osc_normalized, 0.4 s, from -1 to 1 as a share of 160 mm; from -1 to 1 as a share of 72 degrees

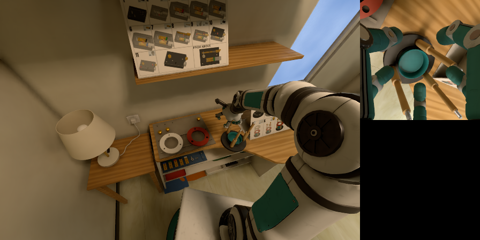R 588 29 234, 41 2 -91, 16 -99 5, 72, tips 0 -45 147, 41 -14 147, 26 35 146, -26 35 146, -42 -14 147. Camera 17 203 817, 64 13 -75, 20 -98 0

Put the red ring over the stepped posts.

[-0.078, 0.381, -0.283, -0.198, -0.023, 0.532, -0.35, 0.000, -0.088, 0.000, 0.088, -0.025, 0.001, 0.051, 0.068, 0.001, -0.052, 0.068, 0.001, -0.088, -0.026, 0.001]
